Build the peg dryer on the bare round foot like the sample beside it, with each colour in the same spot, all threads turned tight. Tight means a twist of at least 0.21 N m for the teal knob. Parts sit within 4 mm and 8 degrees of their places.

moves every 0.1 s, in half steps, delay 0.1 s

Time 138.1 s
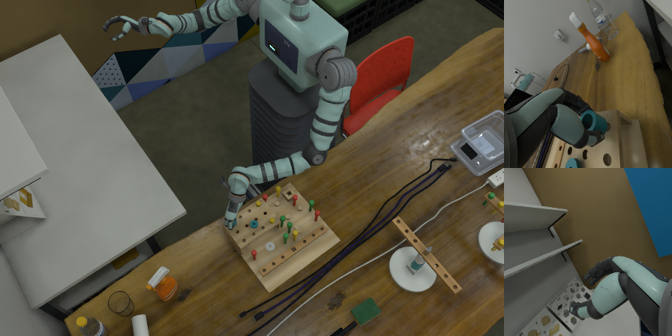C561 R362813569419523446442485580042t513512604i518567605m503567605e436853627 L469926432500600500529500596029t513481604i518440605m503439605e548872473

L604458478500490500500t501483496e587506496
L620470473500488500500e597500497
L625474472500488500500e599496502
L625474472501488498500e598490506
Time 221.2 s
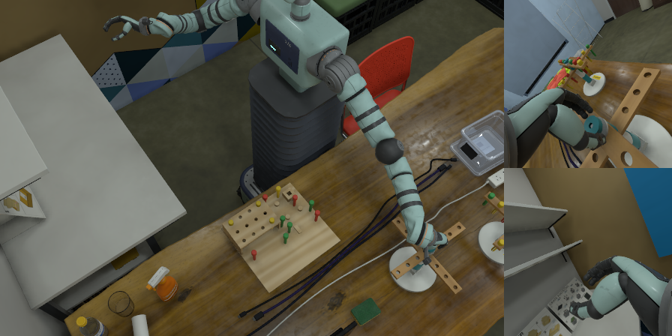C561 R363813569419523446442485580042t513512604i518567605m503567605e436853627 L643896390500600499407500463039t513486605i518435605m503435606e605842456

L498496508502492501500
L500496506
hold
hold
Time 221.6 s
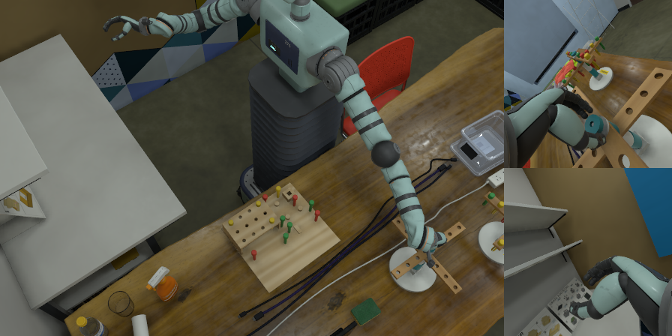C561 R363813569419523446442485580042t513512604i518567605m503567605e436853627 L643895391500600500410500456039t513486605i518435605m503435606e600838451

hold
hold
L499498502
hold
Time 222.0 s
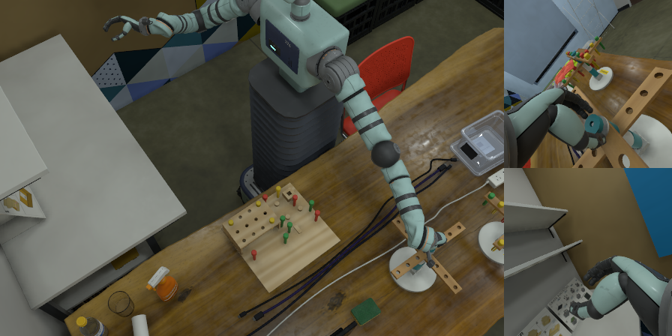C561 R363813569419523446442485580042t513512604i518567605m503567605e436853627 L643896391500600500410500456039t513486605i518435605m503435606e600838451

hold
L499496504t500496500i500502500m500504500
Lt500494500i500505500m500506500
Lt500494500
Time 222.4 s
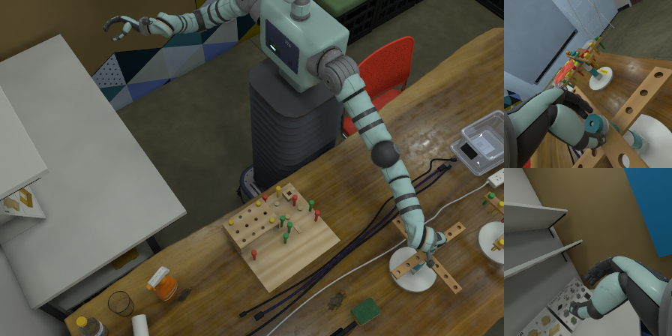C561 R363813569419523446442485580042t513512604i518567605m503567605e436853627 L643896391500600500410500456036t513485605i518436605m503436606e600838451

Lt500495500i500504500m500506500
Lt500496500i500504500
Lt500500499i499500500m500501499
Lt500495499i500502500m501502499
Lt500489497i500505499m501503498
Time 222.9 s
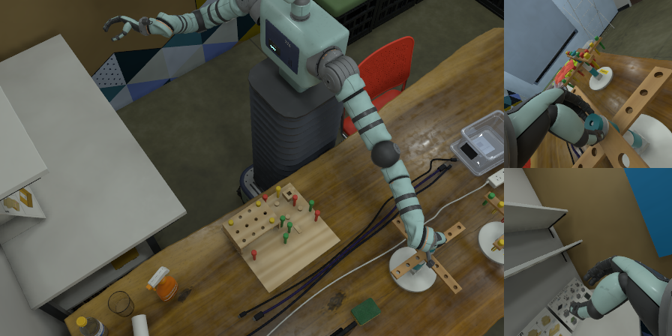C561 R363813569419523446442485580042t513512604i518567605m503567605e436853627 L643896391500600500410500456028t513481604i518440605m503441606e600838451

L499496502500506500500t501486497i500508499m500504499
L499496502500536500500t501488497i499507498
L501494502500568500500t501490498m500505499e574540582
L502494507499588502500t500492499i500505499
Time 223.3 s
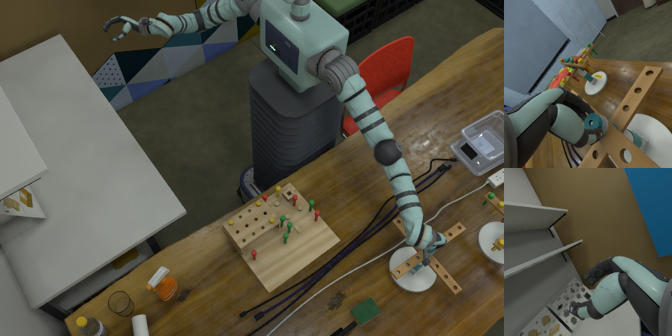C561 R363813569419523446442485580042t513512604i518567605m503567605e436853627 L643896390500600500404500473024t514478604i518441605m503442605e604841455

L500496506499600502500t499490498i500505499
L498496506499606502500t499488497i500506499
L498496506499608502500
L499496504499610502500t498489497
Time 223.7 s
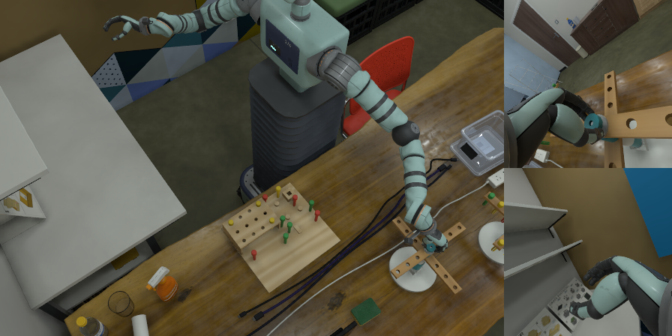C561 R363813569419522446442485580042t513512604i518567605m503567605e436854626 L643896391500600501411500546024t515478604i518442605m503442605e622843474

L499496502499610502500t498490497
L501496502499606502500i500506499
L501496502499602502500t498491498i500505499
L501496502498600501500
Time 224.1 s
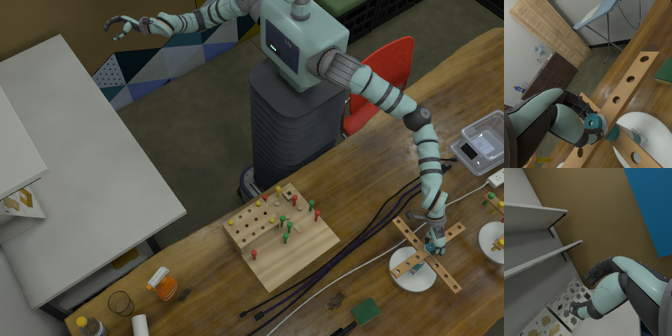C561 R363813569419522446442485580042t513512604i518567605m503567605e436854627 L642896391500600502472498596024t514478604i518442605m503442605e631836484

L504494501498600501500
L502494499498590501500
L496496499498552501500
Lt498491498
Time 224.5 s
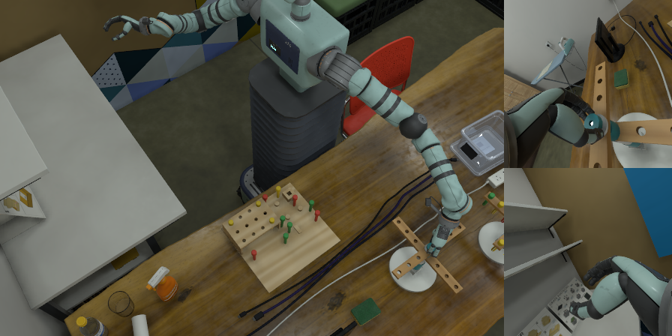C561 R363813569419523446442485580042t513512604i518567605m503567605e436854626 L643896391500600500540500592024t514479604i518442605m503442605e626838477

L499494504500502500500t498494499i500503500m500503499
Lt498495499i500502500
hold
Lt498496499
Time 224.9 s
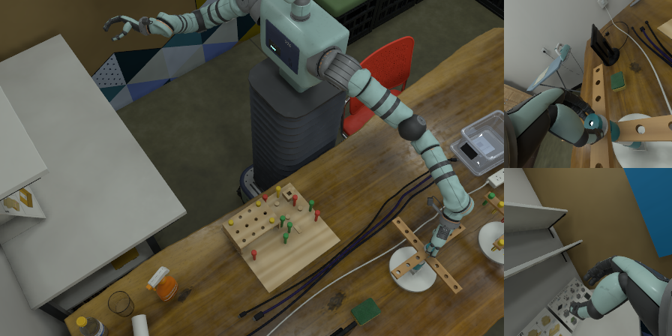C561 R363813569419523446442485580042t513512604i518567605m503567605e436854627 L643896391500600500541500591025t514479604i518441606m503442606e626838477

hold
L500494500t498497499m501503499
Li499502499
L499494502t498496499
Lt498495499
Lt498493498i500504499
hold
